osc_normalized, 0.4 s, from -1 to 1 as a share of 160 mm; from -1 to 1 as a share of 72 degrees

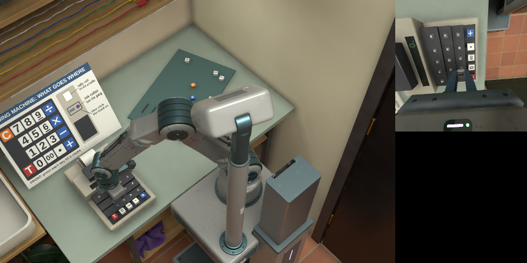R 300 352 99, 0 0 -100, -100 0 0, 17. Base. Camera -530 623 1674, 45 -35 -82, -65 -76 -3

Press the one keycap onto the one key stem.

[-0.004, 0.001, -0.116, 0.000, 0.000, 0.000, 0.84, 0.000, 0.000, 0.000]
